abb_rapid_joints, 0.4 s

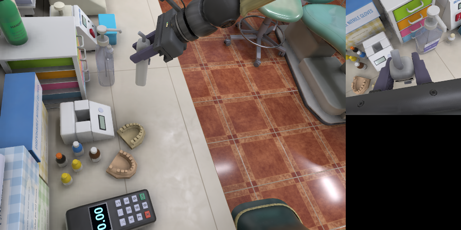R joints -29 58 35 86 109 -4 34, 467 589 1018, 19 69 -69, 97 -26 0, 31. Torso joints 760. Camera 17 660 1456, 50 -23 -83, -19 -97 15
MoveAbsJ [-29.5,57.5,35.1,85.6,109.0,-4.4,33.5], vmax, fine, tool0;
g_MoveTo 30.5;
Set_torso [760.0];

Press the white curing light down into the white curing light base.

MoveAbsJ [-23.5,71.1,60.1,77.0,113.8,-21.2,4.2], vmax, fine, tool0;
g_MoveTo 0.0;
